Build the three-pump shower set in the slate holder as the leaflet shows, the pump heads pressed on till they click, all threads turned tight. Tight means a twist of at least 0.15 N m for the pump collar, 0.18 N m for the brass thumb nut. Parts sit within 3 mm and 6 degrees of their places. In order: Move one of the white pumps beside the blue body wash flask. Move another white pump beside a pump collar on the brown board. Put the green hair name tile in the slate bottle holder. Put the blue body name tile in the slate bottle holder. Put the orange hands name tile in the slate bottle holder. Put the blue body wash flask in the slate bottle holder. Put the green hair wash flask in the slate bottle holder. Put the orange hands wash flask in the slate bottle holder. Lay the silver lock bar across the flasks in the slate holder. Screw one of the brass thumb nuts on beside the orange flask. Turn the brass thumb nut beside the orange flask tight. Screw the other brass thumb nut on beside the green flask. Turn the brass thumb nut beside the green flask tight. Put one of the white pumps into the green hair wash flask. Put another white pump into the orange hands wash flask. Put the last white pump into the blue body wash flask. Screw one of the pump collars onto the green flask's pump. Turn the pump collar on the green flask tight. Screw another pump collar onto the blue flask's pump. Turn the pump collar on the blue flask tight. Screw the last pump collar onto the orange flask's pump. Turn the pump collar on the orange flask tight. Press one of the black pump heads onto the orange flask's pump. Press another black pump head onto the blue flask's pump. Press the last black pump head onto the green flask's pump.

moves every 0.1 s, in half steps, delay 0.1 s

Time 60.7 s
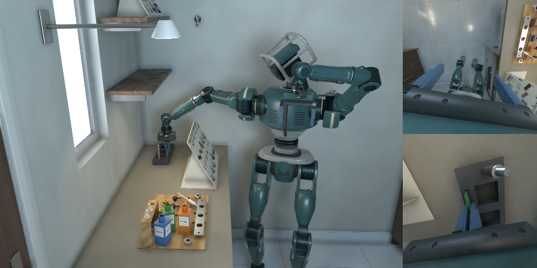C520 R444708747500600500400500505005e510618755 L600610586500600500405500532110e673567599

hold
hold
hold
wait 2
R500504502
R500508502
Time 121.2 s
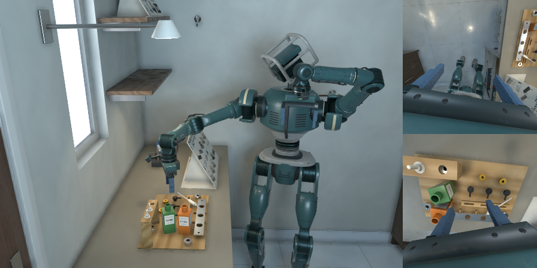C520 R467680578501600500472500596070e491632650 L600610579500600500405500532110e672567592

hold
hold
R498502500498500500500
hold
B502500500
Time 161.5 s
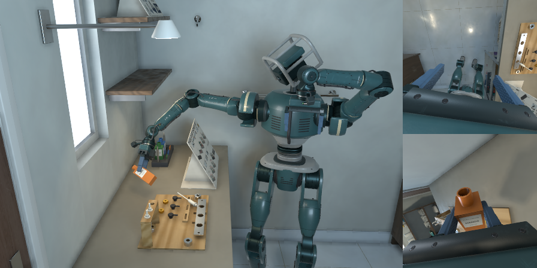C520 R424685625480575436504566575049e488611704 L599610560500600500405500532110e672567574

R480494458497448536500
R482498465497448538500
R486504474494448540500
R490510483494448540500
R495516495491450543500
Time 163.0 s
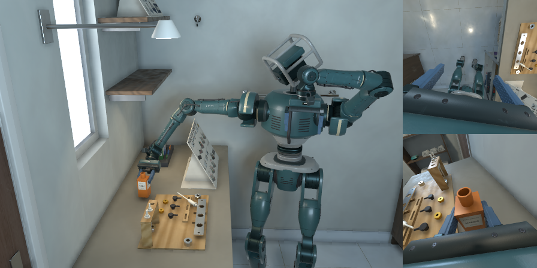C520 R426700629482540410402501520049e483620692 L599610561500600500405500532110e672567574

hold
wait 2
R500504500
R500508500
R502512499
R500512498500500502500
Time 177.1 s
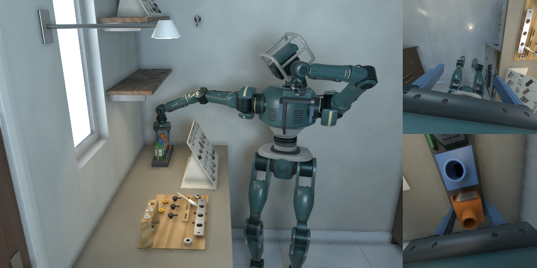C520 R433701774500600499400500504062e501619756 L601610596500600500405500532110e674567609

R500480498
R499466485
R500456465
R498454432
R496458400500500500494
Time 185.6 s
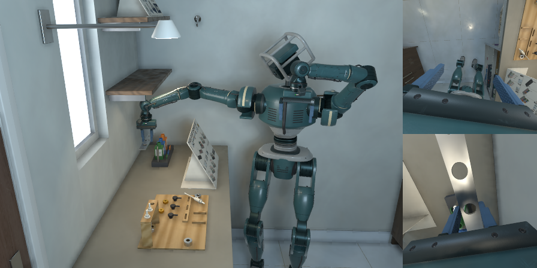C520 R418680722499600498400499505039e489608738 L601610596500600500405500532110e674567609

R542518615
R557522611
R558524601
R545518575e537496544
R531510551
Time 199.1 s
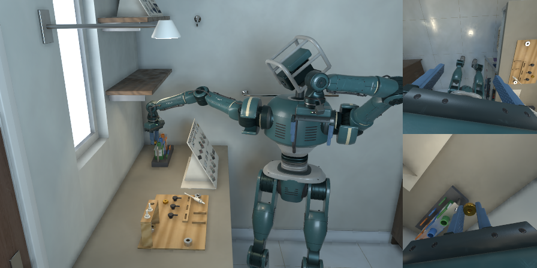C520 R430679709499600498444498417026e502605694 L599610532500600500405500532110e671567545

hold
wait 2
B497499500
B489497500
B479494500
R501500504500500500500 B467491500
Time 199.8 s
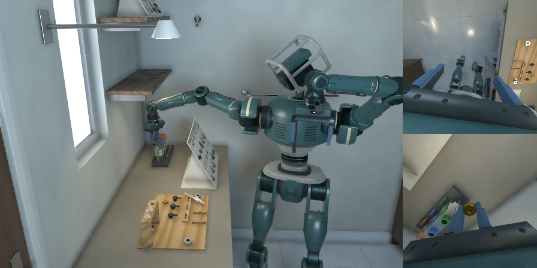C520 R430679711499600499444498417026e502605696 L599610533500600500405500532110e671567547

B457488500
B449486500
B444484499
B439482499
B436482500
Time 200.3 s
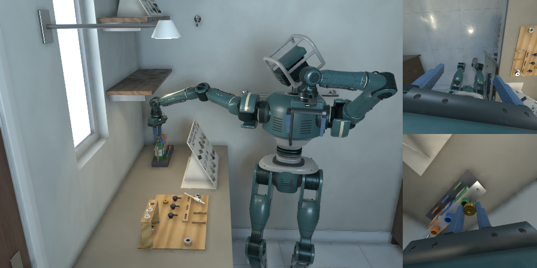C520 R432679736499600499444498417026e503605720 L600610558500600500405500532110e672567571

B436482500
B439483500
B443484500
B449485500
B456487499
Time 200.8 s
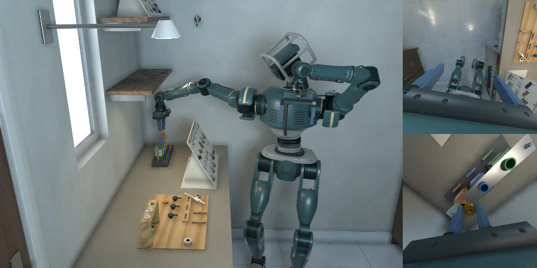C520 R433679771499600498444498417026e504605755 L601610593500600500405500532110e674567606

B464490500
B475493500
B486496500
hold
hold
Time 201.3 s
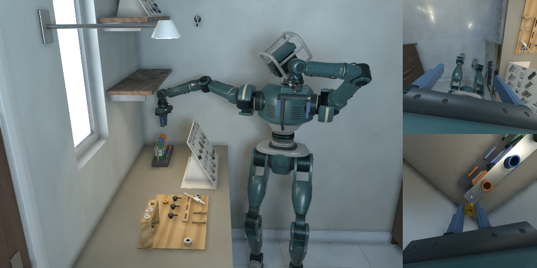C520 R434679789499600498444498417026e505605773 L602609611500600500405500532110e674567624

hold
hold
hold
hold
hold
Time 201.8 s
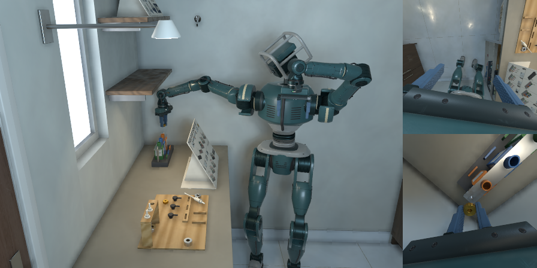C520 R434679789499600499444498417026e505605773 L602610611500600500405500532110e674567624

R499516498
R499532496
R497538495500500498500
R499534496
R499520496
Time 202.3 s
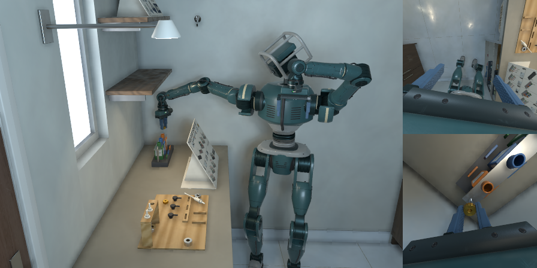C520 R434684788500600499444499417026e504608772 L602610611500600500405500532110e674567624

R500506500
R500500500
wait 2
R500500500
R500502500
R500506500
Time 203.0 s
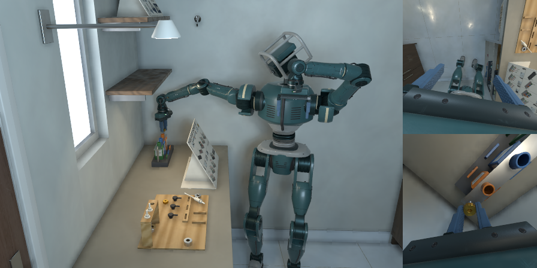C520 R434687788500600499444499417026e503609772 L602610611500600500405500532110e674567624

R500510500
R500512500
R500514498
R500512498
R500508500
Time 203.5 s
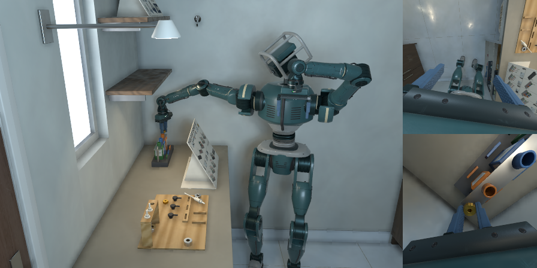C520 R434690787500600499444499417026e503611771 L602610611500600500405500532110e674567624

hold
hold
hold
R500502500498500500505
R500506500
R500508500
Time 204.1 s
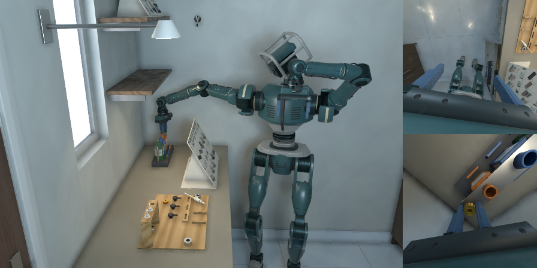C520 R433691787500600498444498417026e502612771 L602610611500600500405500532110e674567624

R500506498500504500500
R500504498500528500500
R500504498500556500500
R500504498500582500500
R500504498500598500500
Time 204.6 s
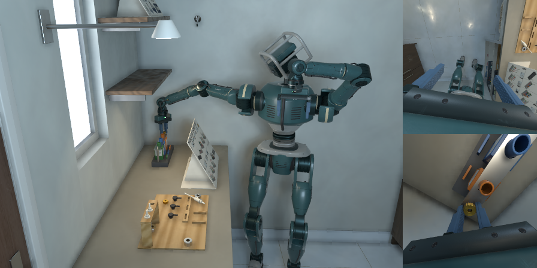C520 R433692788500600498423498436026e502612771 L602610611500600500405500532110e674567624

R500504498500606500500
R500504498500606500500
R500504498500606500500
R500504498500608500500
R500504498500608500500
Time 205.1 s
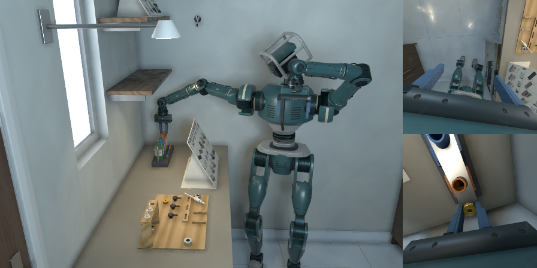C520 R433692788499600498404499527026e501609769 L602610611500600500405500532110e674567624

R500504498500606500500
R500504498500608500500
R500504498500608500500
R500504498500606500500e494494492
R500504498500608500500
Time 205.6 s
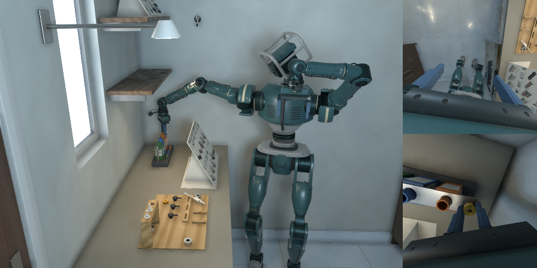C520 R433692788498600499470500595026e499606766 L602610611500600500405500532110e674567624

R500502498500608500500
R500502498500608500500
R500502498500606500500
R500502500500606500500
R500502500500606500500
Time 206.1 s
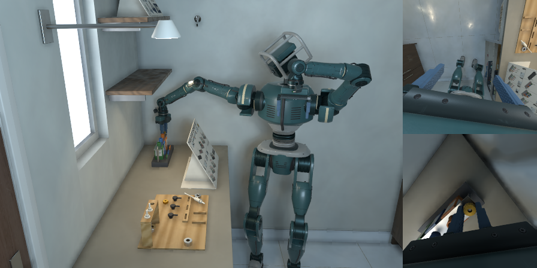C520 R433692788498600500563501578026e497604763 L602610611500600500405500532110e674567624

R500502500500606500500
R500502500500606500500
R500502500500606500500
R500502500500606500500
R500502500500608500500
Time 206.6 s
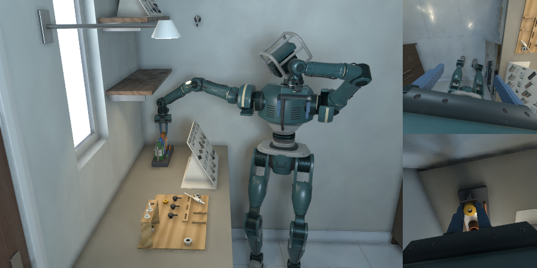C520 R433692787499600500599501490026e494603758 L602610611500600500405500532110e674567624

R500502500500606500500e492504490
R500502500500606500500
R500502500500606500500
R500502500500604500500
R500502500500590500500
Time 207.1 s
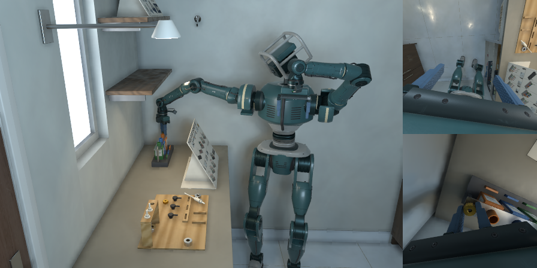C520 R433692787500600500547500412026e492603755 L602610611500600500405500532110e674567624

R500502500500570500510
R500502500500540500500
hold
R500498500500502500500
R500498500500496500500
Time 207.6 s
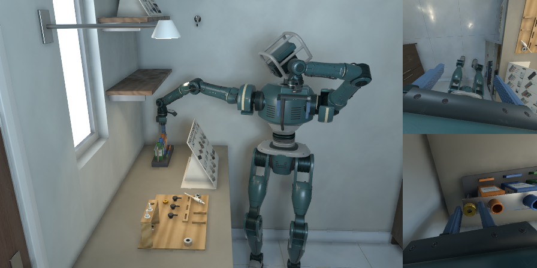C520 R433692787500600499505499400036e491604753 L602610611500600500405500532110e674567624

R500500500500474500500
R500500500500446500500
R500500500500420500500
R500500500500404500500
R500500500500398500500e508498516
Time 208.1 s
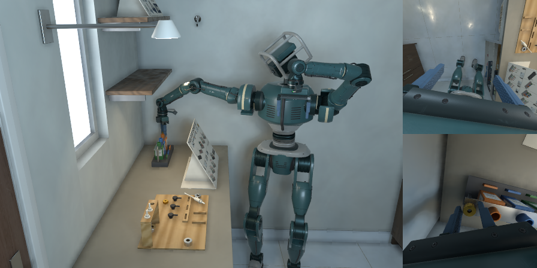C520 R433692787500600500549500413036e491604754 L602610611500600500405500532110e674567624

R500500500500398500500
R500500500500398500500
R500500500500398500500
R500500500500398500500
R500500500500396500500
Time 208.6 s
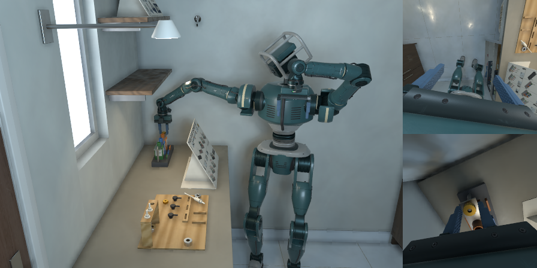C520 R433692787499600500599501489036e493603758 L602610611500600500405500532110e674567624

R500500500500396500500
R500500500500396500500e514502520
R500500500500398500500
R500500500500398500500
R500500500500398500500
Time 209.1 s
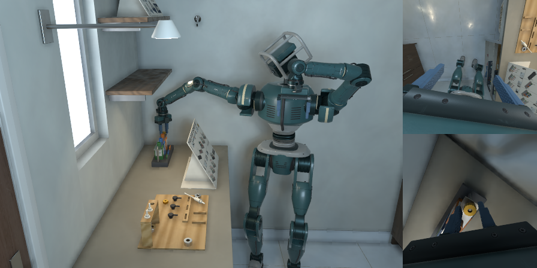C520 R433692787498600500566501575036e496604762 L602610611500600500405500532110e674567624

R500500502500396500500
R500500500500396500500
R500500500500396500500
R500500500500398500500
R500500502500398500500
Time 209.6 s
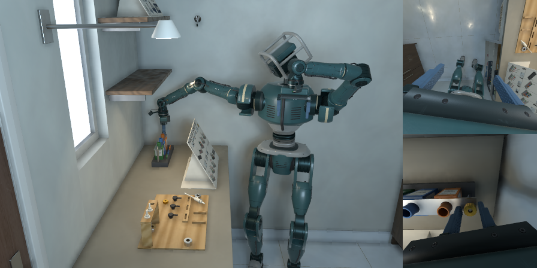C520 R433692787498600499475500597036e499605766 L602610611500600500405500532110e674567624

R500500500500398500500
R500500500500396500500
R500500500500396500500
R500500500500400500500
R500500500500414500500
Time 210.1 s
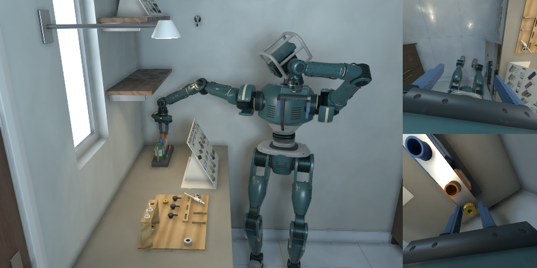C520 R433692788498600498407499536036e500608769 L602610611500600500405500532110e674567624

R500500500500432498495e502516507
R500500500500460498500
R500500500500486500495
hold
R500500500500502500495
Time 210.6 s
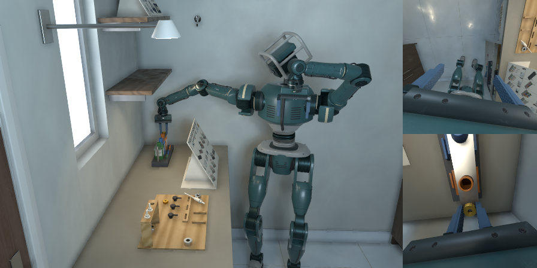C520 R433693788499600498400499494027e501610770 L602610611500600500405500532110e674567624

hold
hold
hold
R500500500500526500500
R500500500500556500500
R500500500500580500500
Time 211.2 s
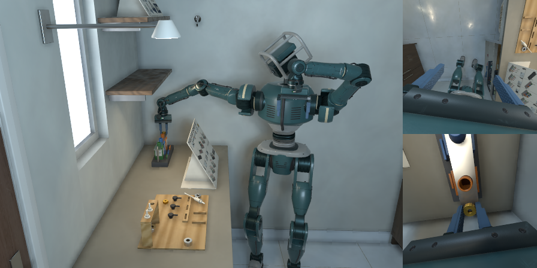C520 R433693788499600498400499502026e501610770 L602610611500600500405500532110e674567624

R500500500500596500500
R500500500500602500500
R500500500500602500500
R500500500500604500500
R500500500500604500500
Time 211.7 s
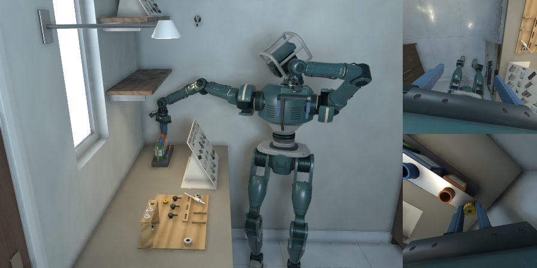C520 R433692788499600499436500577026e500607768 L602610611500600500405500532110e674567624

R500500500500604500500
R500500498502604500500
R500500498502604500500
R500500498500604500500
R500500500500604500500
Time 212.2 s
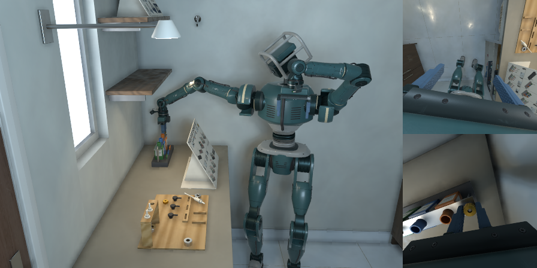C520 R433692788498600500528501596026e498604764 L602610611500600500405500532110e674567624

R500500500500604500500
R500500500500604500500
R500500500500602500500
R500500500500602500500
R500500500500604500500
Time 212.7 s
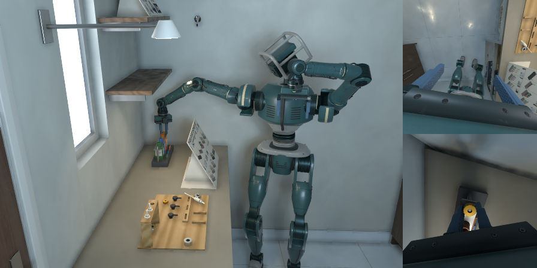C520 R433692788499600500595501532026e495603760 L602610611500600500405500532110e674567624

R500500500500604500500e494502490
R500500500500604500500
R500500500500604500500
R500500500500604500500
R500500500500604500500
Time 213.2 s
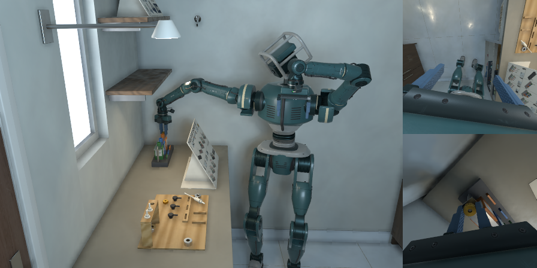C520 R433692788499600500580500440026e493604756 L602610611500600500405500532110e674567624

R500500500500600498500
R500500500500588498500
R500500500500570500510
R500500500500540500500
hold
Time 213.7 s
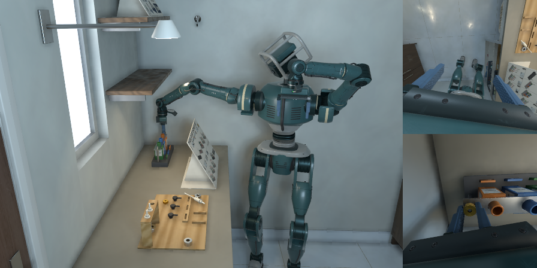C520 R433692788500600499509499400028e491605753 L602610611500600500405500532110e674567624

hold
R500500500500494500500
R500500500500472500500
R500500500500446500500
R500500500500422500500
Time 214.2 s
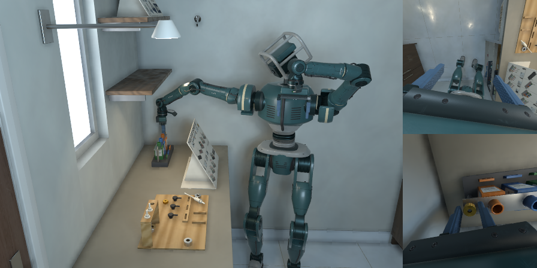C520 R433692787500600499511499401036e491605753 L602610611500600500405500532110e674567624

R500500500500406500500e511494515
R500500500500398500500
R500500500500396500500
R500500500500396500500
R500500500500396500500
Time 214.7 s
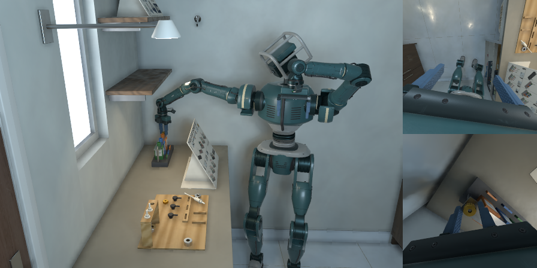C520 R433692788500600500582500443036e493604756 L602610611500600500405500532110e674567624

R500500500500396500500
R500498500500398500500
R500500500500398500500
R500500500500398500500
R500500500500396500500e513504522
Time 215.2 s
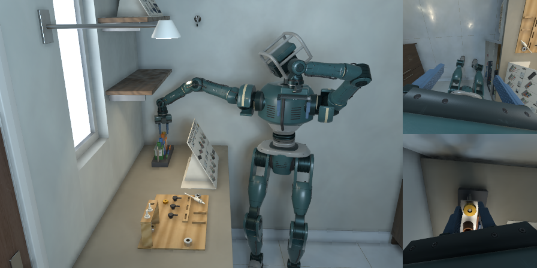C520 R433692787499600501594501534036e495603760 L602610611500600500405500532110e674567624

R500500500500396500500
R500500500498396500500
R502500500500398500500
R500500500500398500500
R500500500500396500500
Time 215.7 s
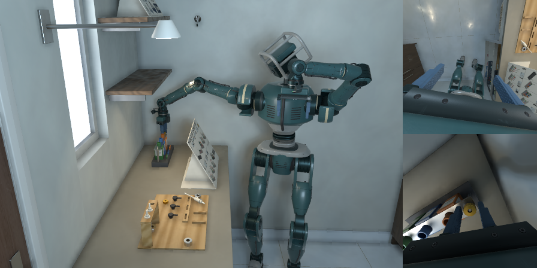C520 R433692788498600500526501597036e498605765 L602610611500600500405500532110e674567624

R500500502500396500500
R500500500500398500500
R500500500500398500500
R500500500500396500500
R500500500500396500500
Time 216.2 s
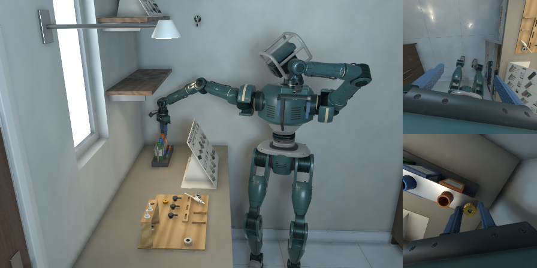C520 R433693788498600499435500576036e500607768 L602610611500600500405500532110e674567624

R500500500500400500500
R498500500500414500500
R500500500500432500495
R500500500500460498500
R500500500500486498495
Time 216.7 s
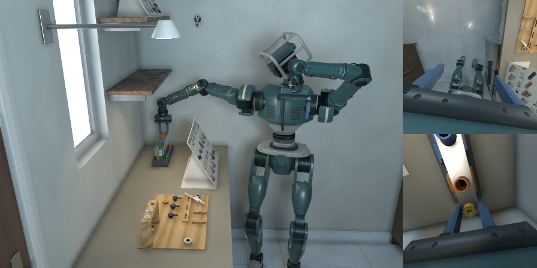C520 R433693787499600498400499503032e501610770 L602610611500600500405500532110e674567624

R499500498500498500500
R500500500500500500495
hold
hold
hold
R500500502500528500495
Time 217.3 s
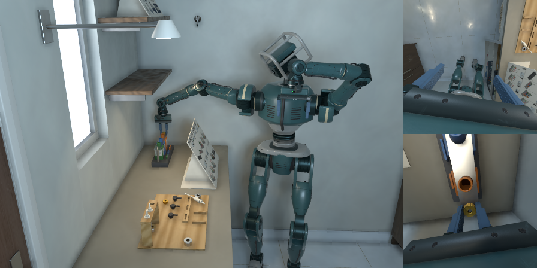C520 R433693787499600498400499497026e501610769 L602610611500600500405500532110e674567624

R500500502500558500500
R500500500500582500500
R500500500500594502500
R500500498500600500505e499490496
R500500498500604500500
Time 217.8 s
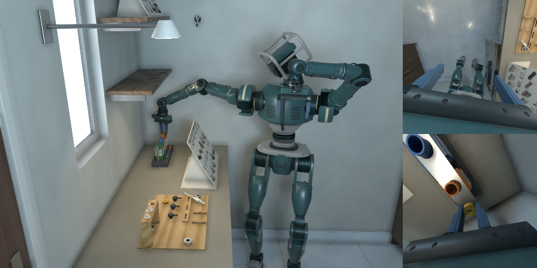C520 R433693788499600498413500550025e500608768 L602610611500600500405500532110e674567624

R499500498500604500500
R498500500500604500500
R498500500502604500500
R498500500502604500500
R498500500500604500500
